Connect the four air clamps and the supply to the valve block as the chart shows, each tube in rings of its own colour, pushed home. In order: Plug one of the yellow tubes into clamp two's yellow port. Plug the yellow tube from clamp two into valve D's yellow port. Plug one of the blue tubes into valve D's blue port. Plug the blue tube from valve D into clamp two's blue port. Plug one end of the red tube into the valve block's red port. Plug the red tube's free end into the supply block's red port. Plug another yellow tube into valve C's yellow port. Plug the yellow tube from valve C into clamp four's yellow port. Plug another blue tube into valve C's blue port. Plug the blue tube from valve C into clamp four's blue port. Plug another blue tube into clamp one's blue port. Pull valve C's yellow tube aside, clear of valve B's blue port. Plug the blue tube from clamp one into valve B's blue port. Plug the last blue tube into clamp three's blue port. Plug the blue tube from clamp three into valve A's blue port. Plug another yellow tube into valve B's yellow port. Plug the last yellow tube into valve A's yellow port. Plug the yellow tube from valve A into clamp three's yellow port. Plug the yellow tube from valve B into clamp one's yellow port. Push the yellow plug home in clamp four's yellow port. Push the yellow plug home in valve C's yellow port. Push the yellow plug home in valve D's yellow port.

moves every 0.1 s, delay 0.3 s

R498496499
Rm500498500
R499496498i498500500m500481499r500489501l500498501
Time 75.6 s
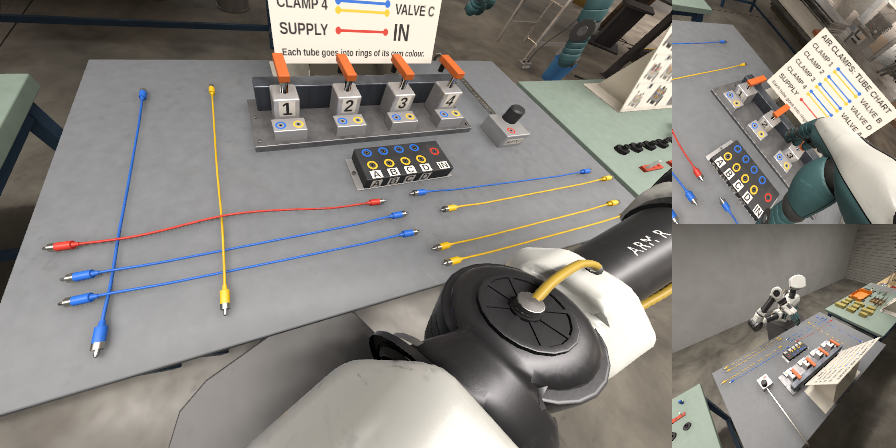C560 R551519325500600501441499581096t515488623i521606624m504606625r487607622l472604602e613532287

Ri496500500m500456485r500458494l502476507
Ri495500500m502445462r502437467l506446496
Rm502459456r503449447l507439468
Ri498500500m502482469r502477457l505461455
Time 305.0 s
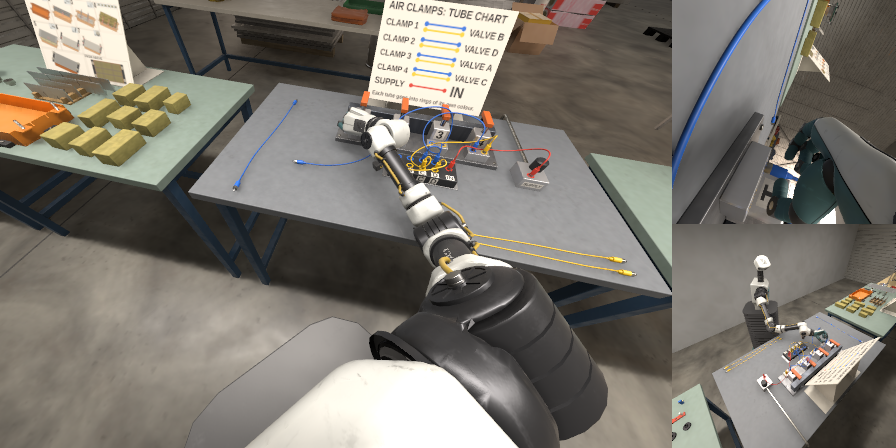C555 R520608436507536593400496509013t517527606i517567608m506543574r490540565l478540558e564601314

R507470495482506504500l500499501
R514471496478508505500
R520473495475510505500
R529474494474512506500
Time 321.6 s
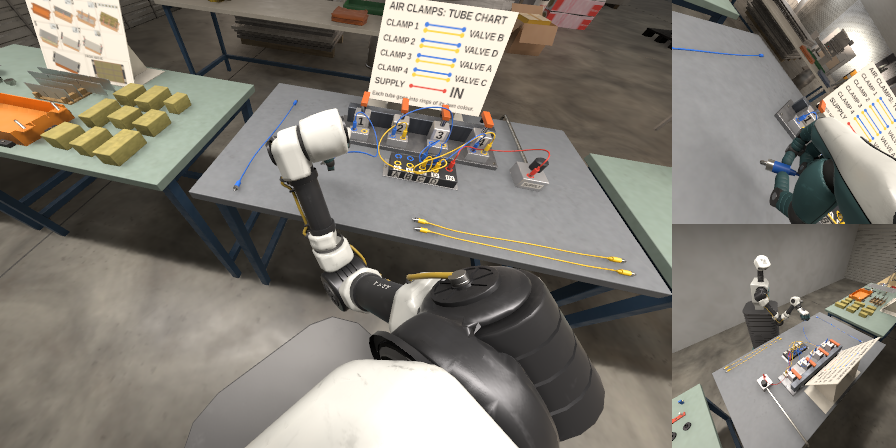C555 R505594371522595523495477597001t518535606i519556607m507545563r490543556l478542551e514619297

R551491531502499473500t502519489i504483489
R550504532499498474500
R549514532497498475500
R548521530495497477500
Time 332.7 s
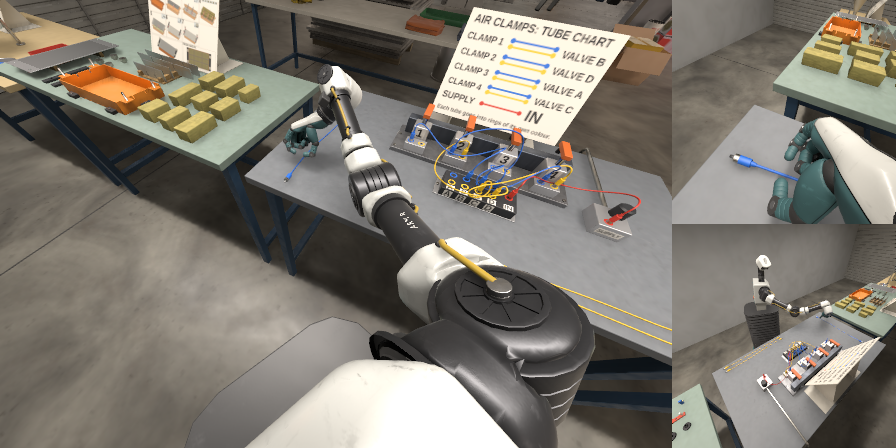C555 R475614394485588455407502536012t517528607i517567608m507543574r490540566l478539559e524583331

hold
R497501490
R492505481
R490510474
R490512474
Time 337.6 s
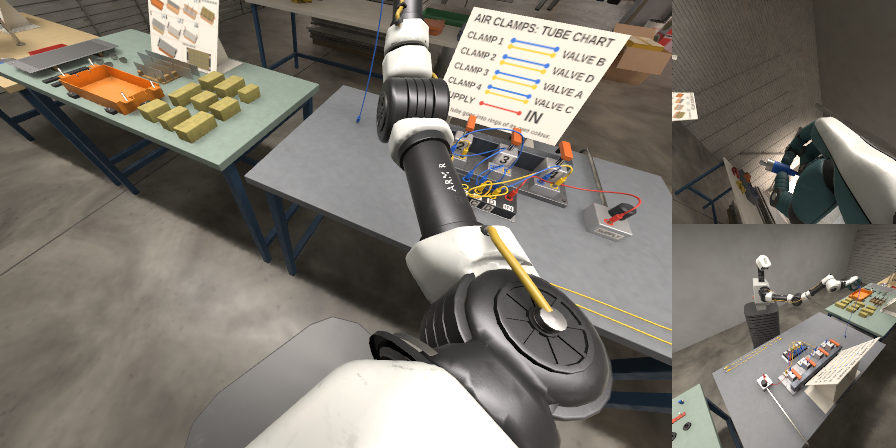C555 R511508454478548585445422529002t518534606i519557608m507545562r490544555l478542550e531545339

R448464472510494498500
R446472468508492497500
R446478465506491496500
R448484463504491496500
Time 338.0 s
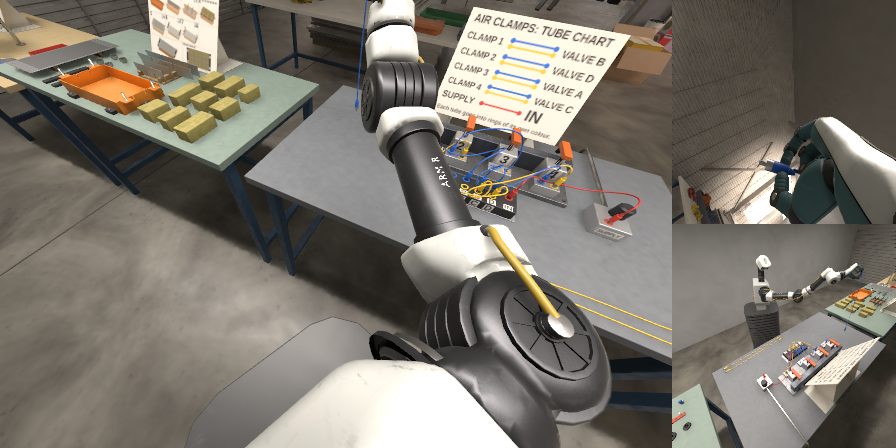C555 R500487449480528594446417513002t518534606i520557608m507545562r490544555l478542550e523540338

R451486462503491496500
R457490464502491497500
R463492466502492497500
R471495470501493497500t501509495i500490494m500500501r500499501l500500501
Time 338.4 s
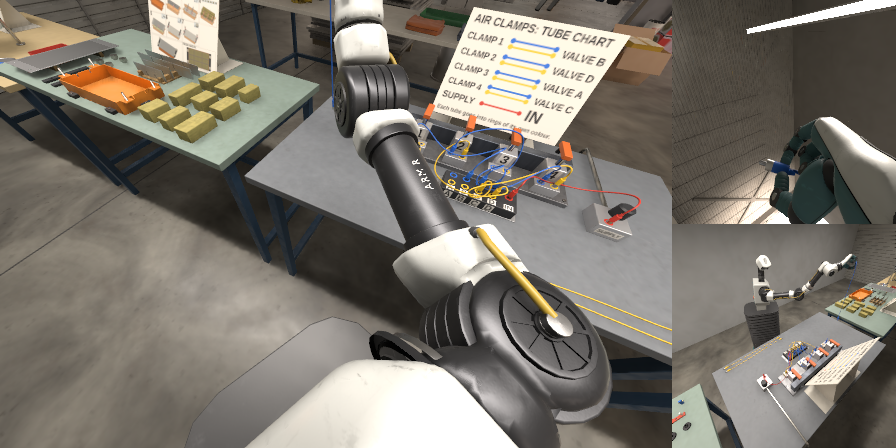C555 R477478436470521593441419499002t518534606i520557608m507545562r490544555l478542550e512542336

R477496474501495498500t501508496i500491495
R487497484501497499500i501492495
hold
R500498498
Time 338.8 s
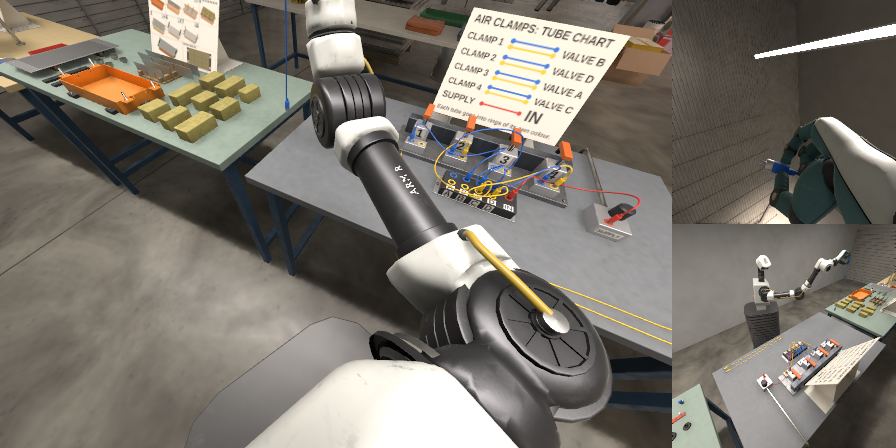C555 R461475422461520590438422490002t518534606i519557608m507545562r490544555l478542550e505544334

hold
hold
B499499494
B497498482
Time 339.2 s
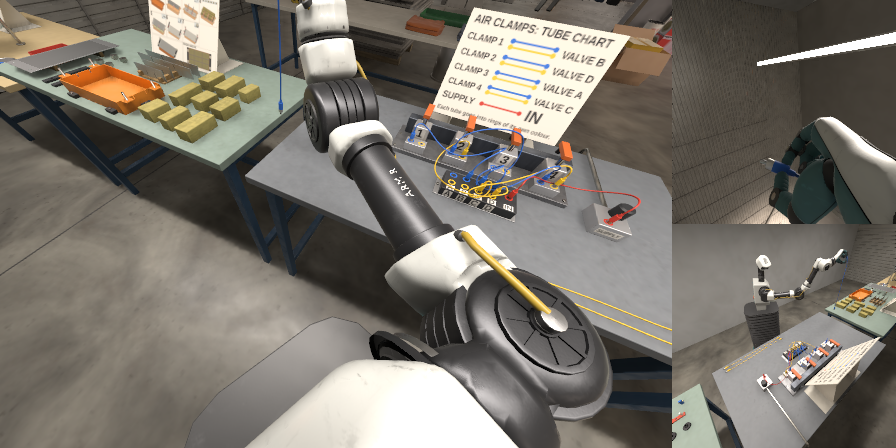C555 R458475419459520589437423488002t519534606i518557608m507545563r490543556l478542551e503545333

B494497467
B491495454
B489494442
B488493433
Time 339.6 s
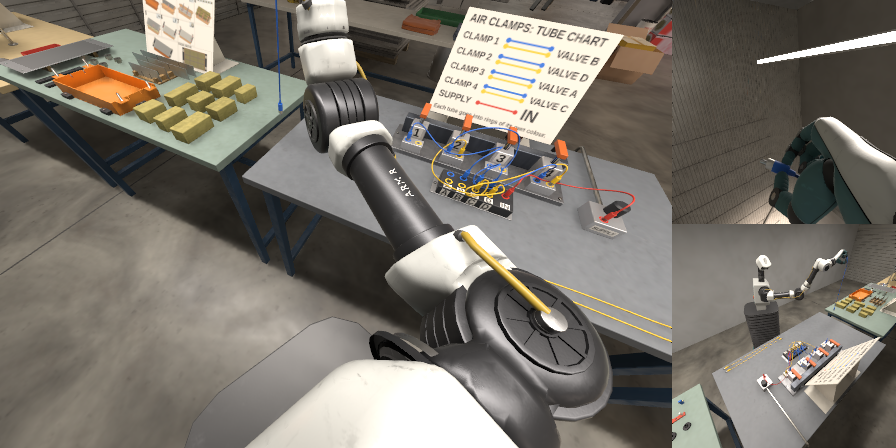C555 R458475419459520589437423488002t519534606i518557608m507545563r490543556l478542551e504546333

B487493426
B486493426
B486493427
B488493432
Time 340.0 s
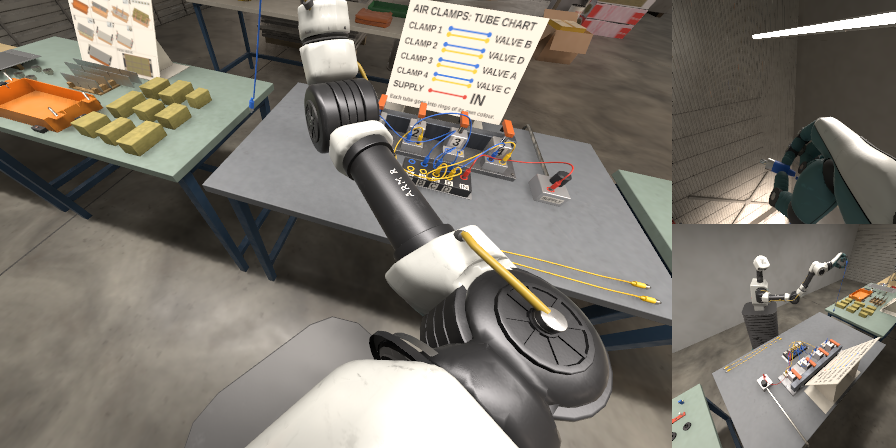C555 R458475419459520589437423488002t519534606i518557608m507545563r490543556l478542551e503546333

B489494439
B491495450
B494496463
R498498498500500499500 B496497478
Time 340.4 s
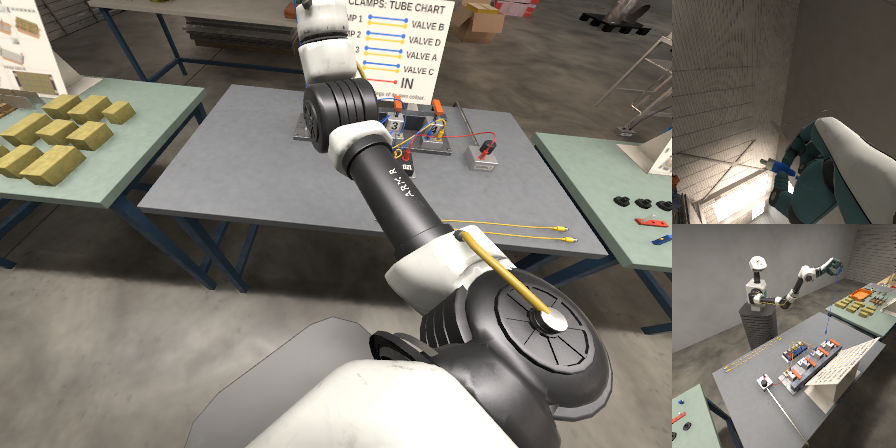C555 R458475419458520589438423488002t519534606i518557608m507545563r490543556l478542551e502546333

hold
hold
hold
hold
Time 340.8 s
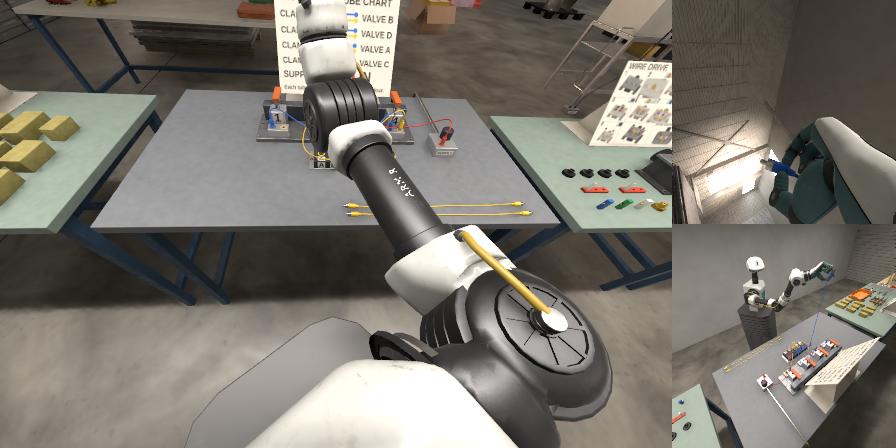C555 R457475419458520589437423488002t519534606i518557608m507545563r490543556l478542551e502545333

hold
hold
hold
hold
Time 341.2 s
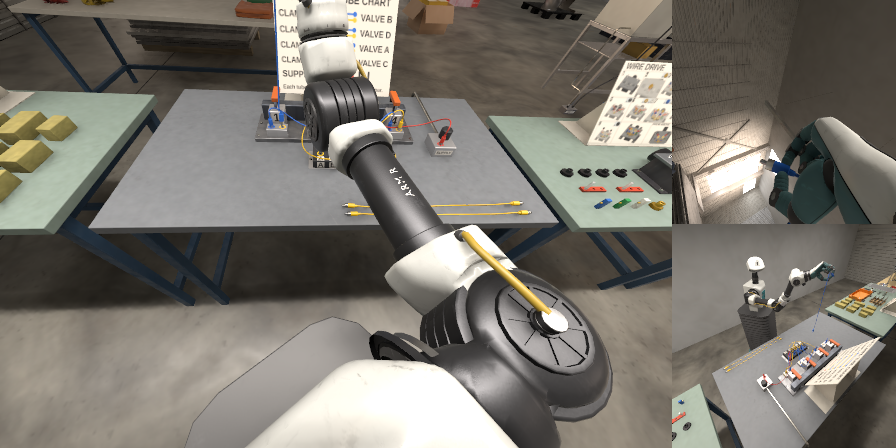C555 R458475419459521589437423488002t519534606i518557608m507545563r490543556l478542551e503545333

hold
hold
hold
R490494488501498499500
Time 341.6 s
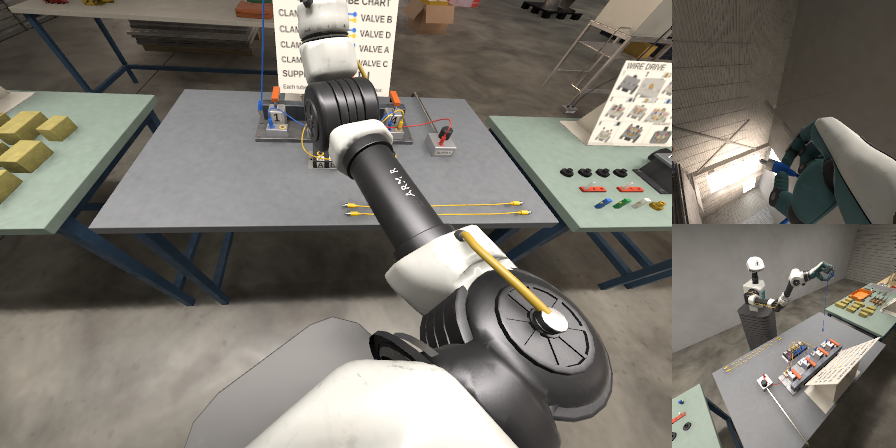C555 R458475419459521589437423488002t519534606i518557608m507545563r490543556l478542551e503545333

R480491477502495498500
R470492467503493497500
R464497462504491496500
R459506459504489495500
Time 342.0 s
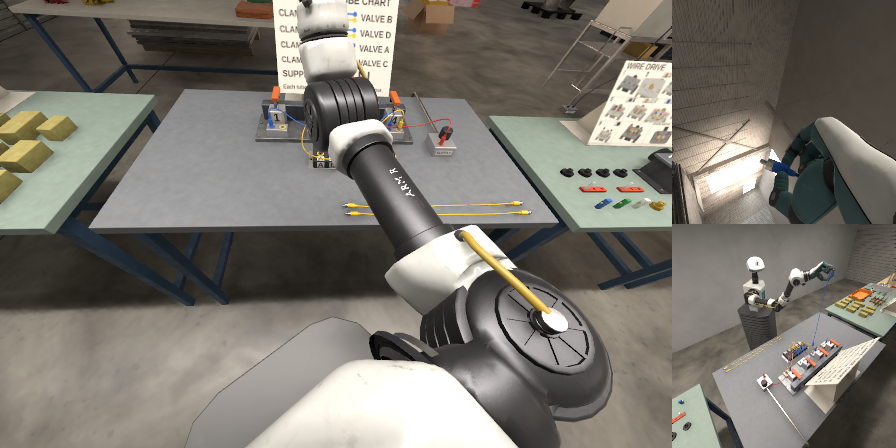C555 R457474418458520588437424487002t519534606i518557608m507545563r490543556l478542551e502545332

R457514457503488494500
R457523456502488494500t499510495i502489494
R459528456502488493500t500512494i503488493
R461533458502488493500t500514492i503486491
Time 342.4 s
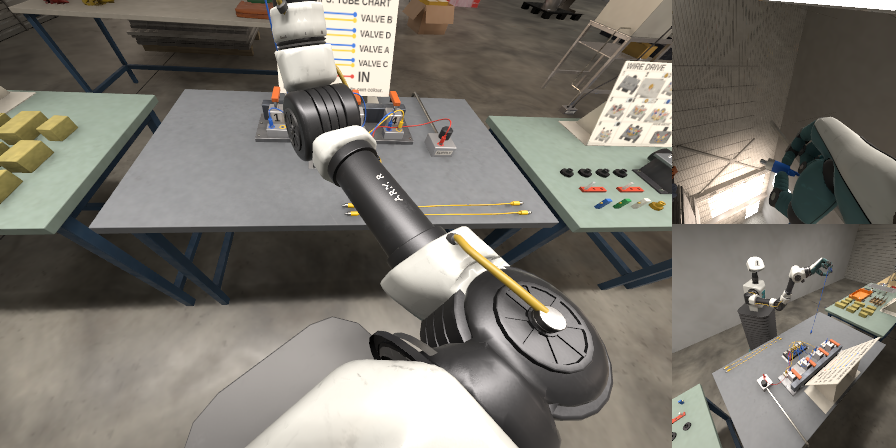C555 R442474403448518584435428476002t519534606i518557608m507545563r490543556l478542551e495547329

R463534458502488493500t501516491i503485490
R464535457501487493500t501518490i504483488
R467534457501486494500t502519489i504482487
R472537459501486494500
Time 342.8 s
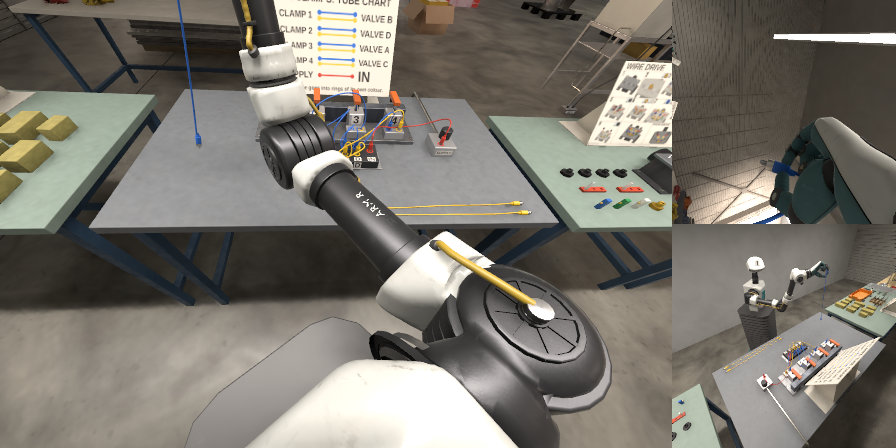C555 R425486386437521575434435463002t518534606i518556608m507545563r490543556l478542551e486558323

R481540465501487493500
R500538485502491493500
R519534506503496493500
R531528521504500493500
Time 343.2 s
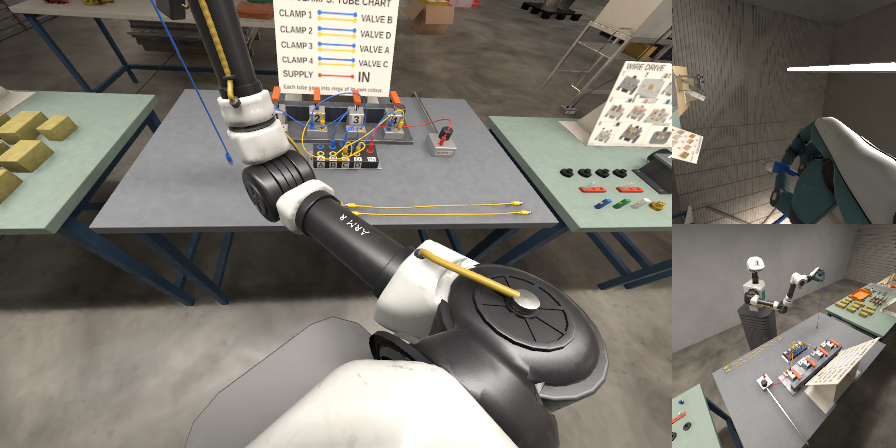C555 R411502368426526562436442449001t518535606i519556607m507545563r490543556l478542551e480569315

R536524526504502493500
R539522527504502493500t501514492i503486490r500501499
R542523528504503493500t501510495i502489494m500500499l500500499
R545526530503503493500t501508496i502491495
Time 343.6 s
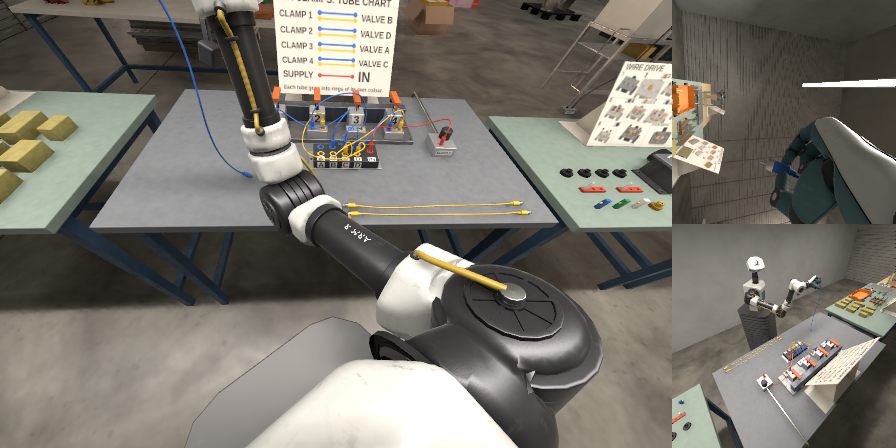C555 R416517368425531558435451442001t518535606i519556607m507545563r490543556l478542551e486578317

R547527531503503492500
R548529531503502491500l501500500
R547531531503502491500
R545533531503503492500
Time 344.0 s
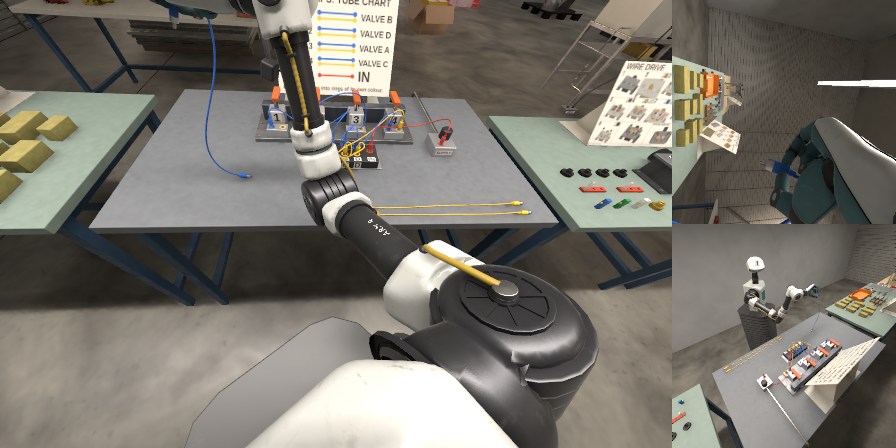C555 R433528381431535563428461443002t518534606i519556608m507545562r490544555l477542550e504583326

R544535531502503493500
R542537530501503493500
R542538530501503493500
R542538530502503493500
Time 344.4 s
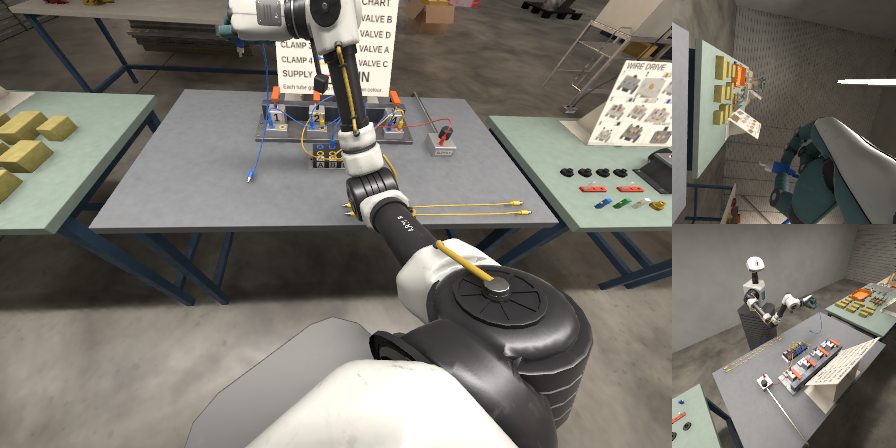C555 R453542395438540567422472444002t518534606i520557608m507545562r490544555l478542550e525586331

R543537529502504494500
R545536528502504494500
R546536526503505494500
R545538524502505494500
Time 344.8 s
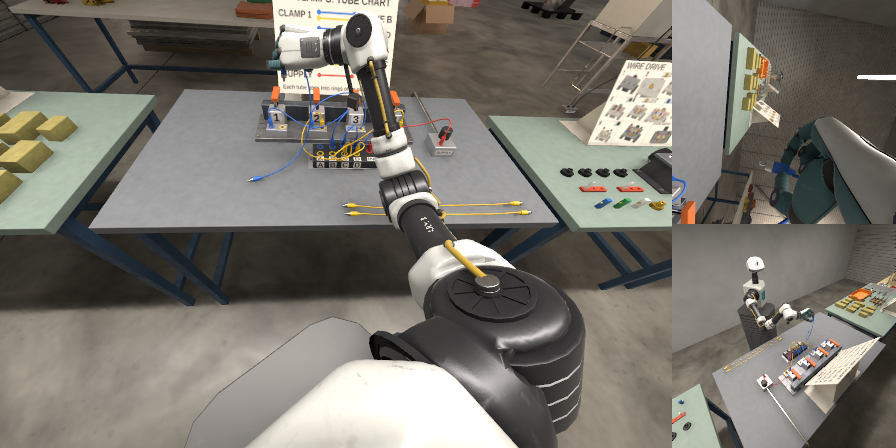C555 R471558408445544570417481447002t518534606i520557608m507545562r490544555l478542550e542586331

R543541522501504495500
R540540521502504495500
R539539522503506496500
R536532523505508497500t501509495m500500501l500500501
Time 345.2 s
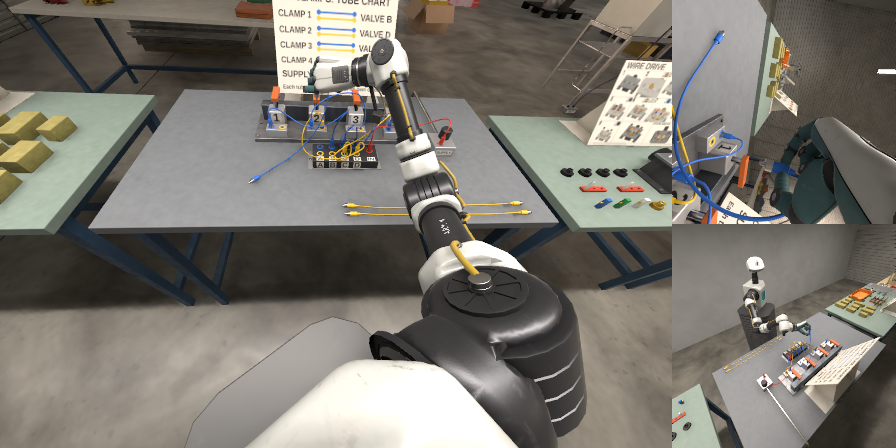C555 R490575420453546575413490452002t518534606i520557608m507545562r490544555l478542550e555586329

R532523523506508498500
R526520521506508499500t501511494i501489493
R519518517506507500500t501513493i501487491
R512517510504505500500t501509496i501491495l501500500
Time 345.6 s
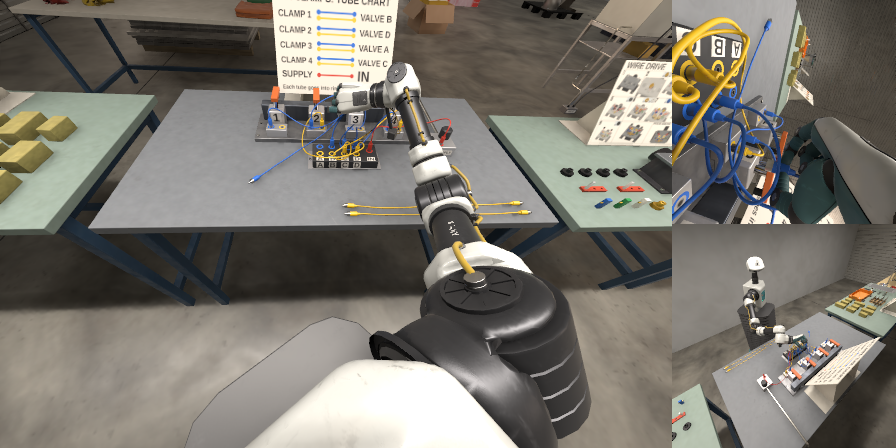C555 R506591431461545580409496459002t518534606i520557608m507545562r490544555l478542550e560585327

R506514504502503499500t501508496
R502508500
Rt500509495
R500498498
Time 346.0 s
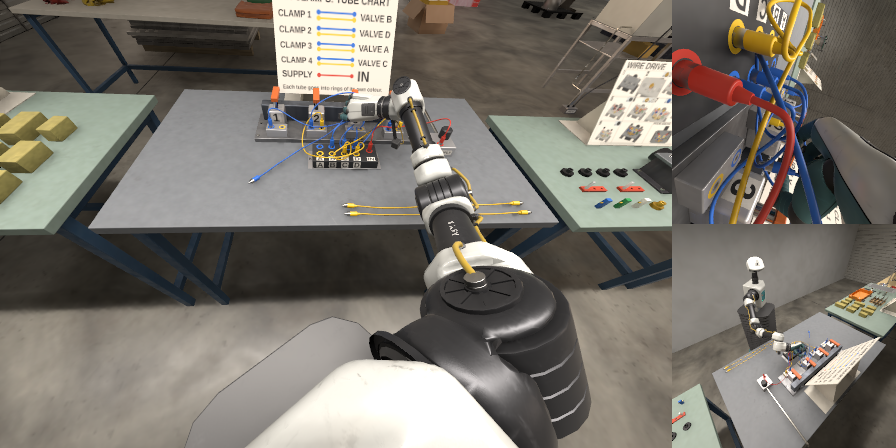C555 R515600439469539587406499467002t518534606i520557608m507545563r490544555l478542551e560585327

hold
hold
R500498498498500502500
R501499497496500504500
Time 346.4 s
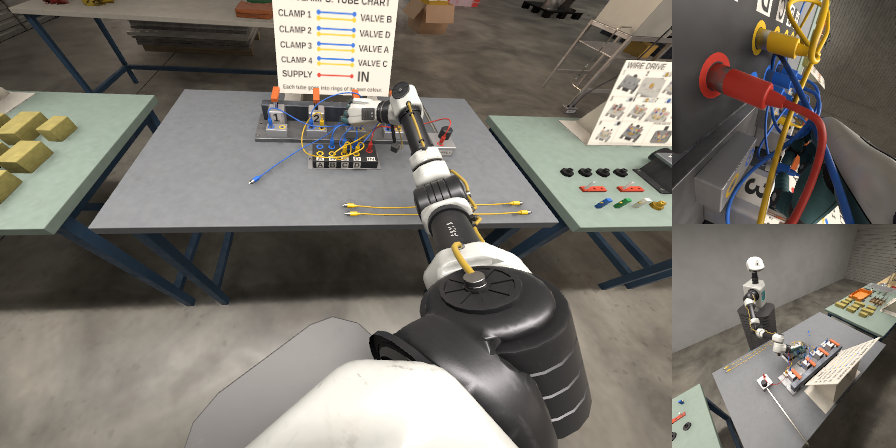C555 R516603439471539587405500468002t518534606i519557608m507545563r490544555l478542551e559586327

R501500497496500504500
R501501498497500503500
R500503498498500502500
R500505498
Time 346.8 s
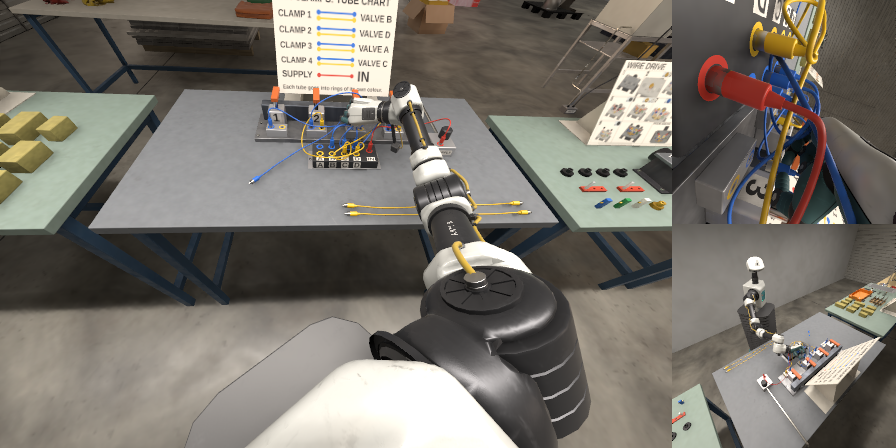C555 R516603439470541586405497468002t518534606i519557608m507545563r490544555l478542551e559585327

R500506498
R500506498
R500507497
R500509497t502510495i502490495
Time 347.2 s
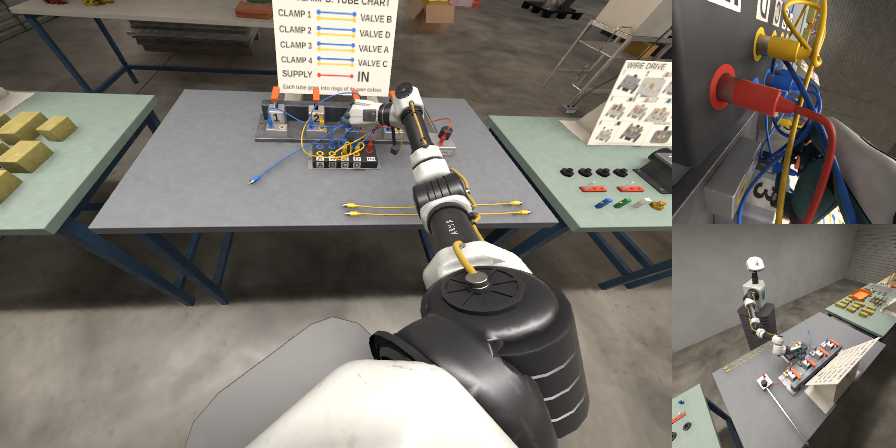C555 R516605439468543585405493468002t518534606i519557608m507545563r490544555l478542551e558585328

R500510498t502512494i502488493
R500511499t503514493i503486492
R500510498t503516492i501484490
R501508498t505517490i501482488
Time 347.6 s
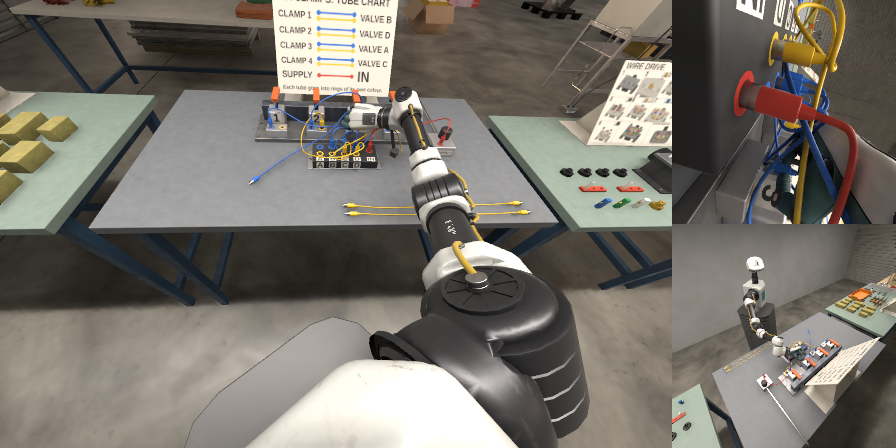C555 R516608440468542585406493468002t516534606i519557608m507545563r490544555l478542551e558585328

Rt506519489i504481488
hold
R500505498
R500501498i504481487
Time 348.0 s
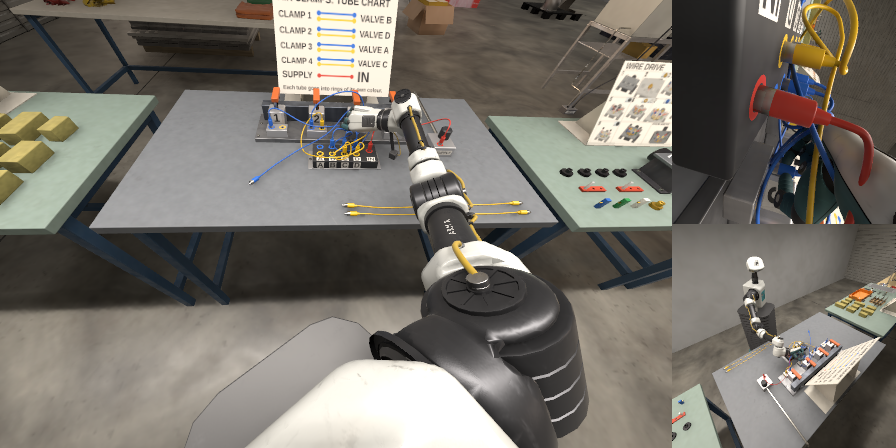C555 R516609440468542585406492468001t514535605i519557608m507545563r490544555l478542551e557585329

R500496498
R500492498
R501490498
R503490498t503516491i503484490
R506491498t503516491
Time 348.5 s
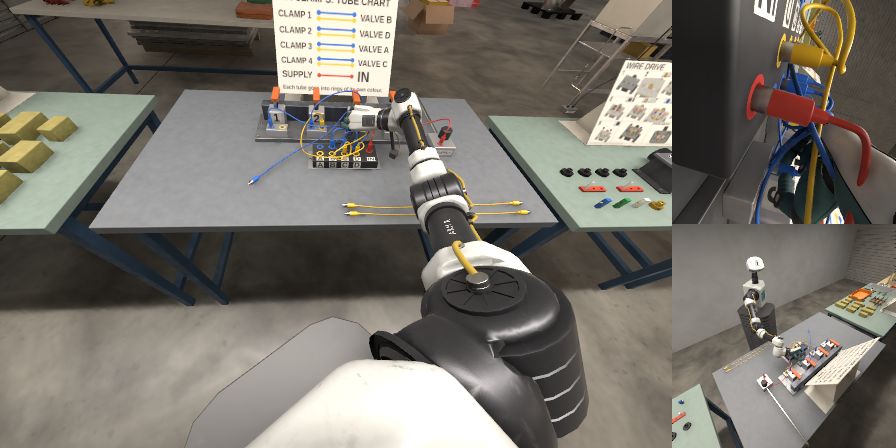C555 R517609440468543584405493468001t515535606i519557608m507545563r490544555l478542551e557585328

R509495498t503518490i504482489
R508499498t503514492i502486491m500500499
Rt502510495i501490494l500500499
R501498498t502510496
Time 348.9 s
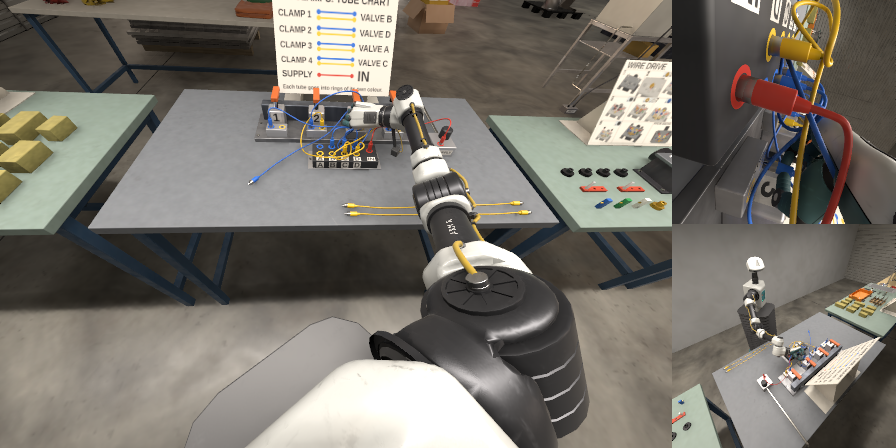C555 R518606439468543585405493468001t516535606i519557608m507545563r490544555l478542551e558585328

hold
Rm500500501l500500501
hold
hold
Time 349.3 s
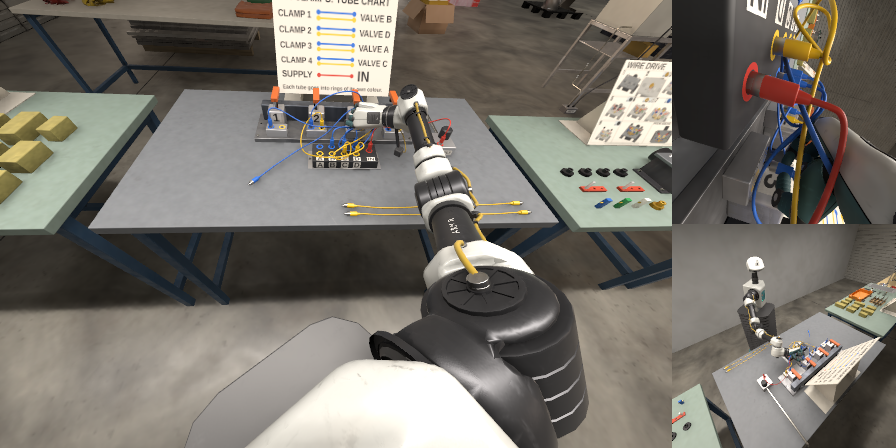C555 R520607440468543585405493468002t516534606i518557608m507545562r490544555l478542550e559584328

hold
R500498497
hold
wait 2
R496496497501500499500
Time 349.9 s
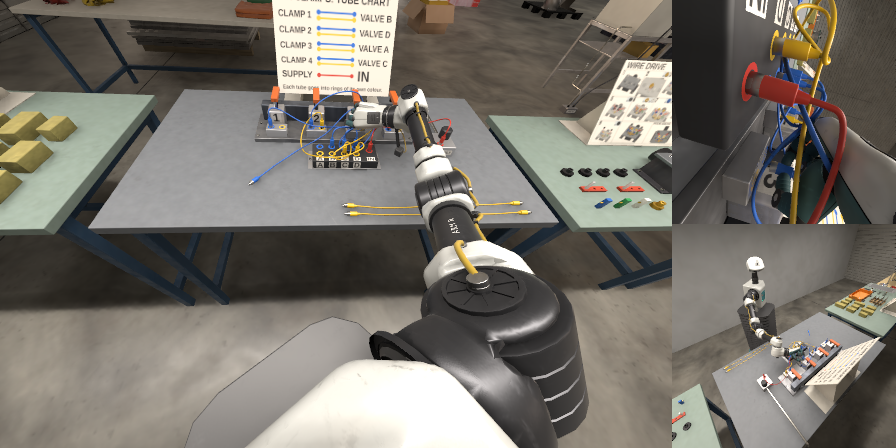C555 R520607440468543585405493468002t516534606i518556608m507545563r490544555l477542551e559584328

R492495496
R490496496501500499500
R492498496501500499500
R495499497501500499500
R498501498
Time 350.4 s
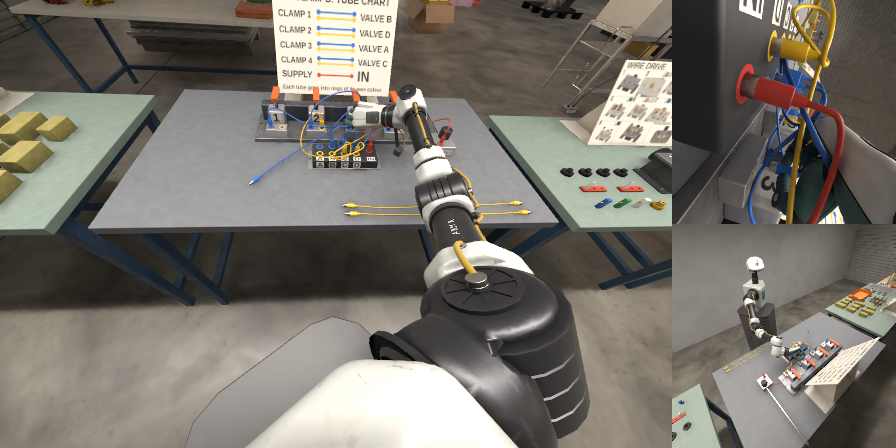C555 R519606439469542585405494468002t516534606i518556608m507545563r490544555l477542551e559585327

R500503498
R500505497
R500507497
R500509498t503511495i503489494l501500500
